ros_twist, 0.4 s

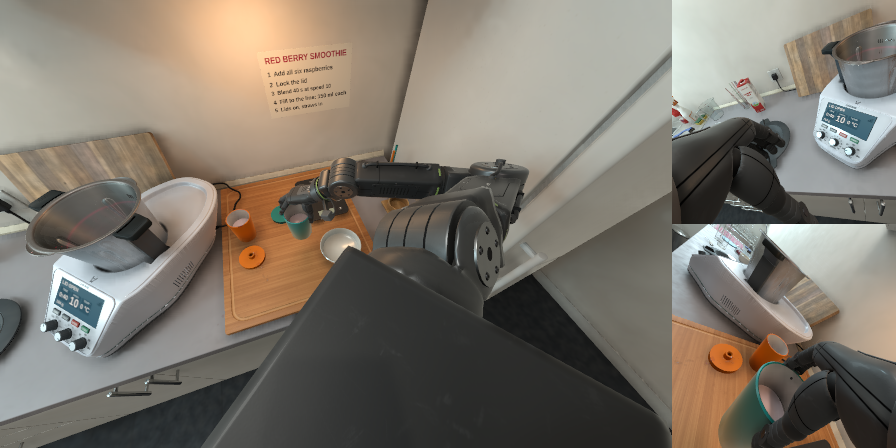R 399 -331 199, 17 7 -98, 94 29 18, 70, tips 13 -1 105, 20 84 106, 5 79 106, -8 34 48, -18 34 43. L 575 361 352, -7 -24 -97, -99 15 4, 78, tips 12 6 105, 17 -85 105, 3 -85 105, -11 -85 102, -24 -85 87. Base. Head -57 54. Camera 94 -62 691, 32 -50 -81, -84 -55 0

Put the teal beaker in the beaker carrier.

right_twist: {linear: {x: -0.108, y: -0.195, z: 0.016}, angular: {x: -0.01, y: 0.00, z: -0.46}}
right_gripper: {position: 0.055}
right_thumb: {thumb_x: 0.000, thumb_y: 0.000, thumb_z: 0.000}
right_index: {index_x: 0.000, index_y: 0.000, index_z: 0.000}
right_middle: {middle_x: 0.000, middle_y: 0.000, middle_z: 0.000}
right_ring: {ring_x: 0.000, ring_y: 0.000, ring_z: 0.000}
right_little: {little_x: 0.000, little_y: 0.000, little_z: 0.000}
left_twist: {linear: {x: -0.001, y: -0.001, z: 0.001}, angular: {x: 0.00, y: 0.00, z: 0.00}}
left_gripper: {position: 0.078}
left_thumb: {thumb_x: 0.000, thumb_y: 0.000, thumb_z: 0.000}
left_index: {index_x: 0.000, index_y: 0.000, index_z: 0.000}
left_middle: {middle_x: 0.000, middle_y: 0.000, middle_z: 0.000}
left_ring: {ring_x: 0.000, ring_y: 0.000, ring_z: 0.000}
left_little: {little_x: 0.000, little_y: 0.000, little_z: 0.000}
cmd_vel: {linear: {x: 0.000, y: 0.000}, angular: {z: 0.000}}
head: {pan: 0.00, tilt: 0.00}
